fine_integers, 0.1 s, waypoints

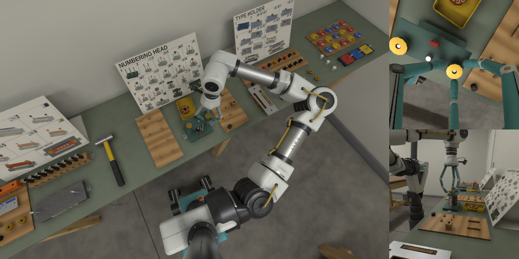R 450 -212 126, 0 0 -100, 7 -100 0, 38, tips 0 -25 200, 22 13 200, -22 13 200. Camera 142 -28 868, 34 -12 -93, -35 -94 0
45043,-21172,12619,-31372,-1086,3,3835,0,-2534,19963,2189,1283,19952,-2235,1330,19997

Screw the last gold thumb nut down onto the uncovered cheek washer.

45046,-21146,12656,-29490,-10718,19,3834,0,-2609,19961,2193,1296,19946,-2249,1327,19992
